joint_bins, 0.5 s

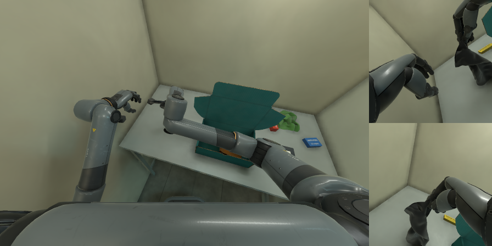R joints 41 21 -61 104 -10 -80 96, 587 73 239, 38 28 -88, 91 -26 31, 0, tips 12 46 123, 24 49 124, 6 55 128, -12 43 118. L joints -2 19 -1 129 25 -65 -2, 552 245 236, 37 -12 -92, -89 26 -39, 36, tips 16 -21 124, 26 -73 125, 6 -73 124, -15 -73 121. Torso joints 760. Base. Head 0 54. Camera 123 0 684, 58 0 -81, 0 -100 0

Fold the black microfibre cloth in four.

158 135 125 146 145 89 83 0 128 128 128 128 128 128 128 128 128 128 128 128 114 127 129 129 131 139 120 95 128 128 128 128 128 128 128 128 128 128 128 128 128 128 128 128 128 128
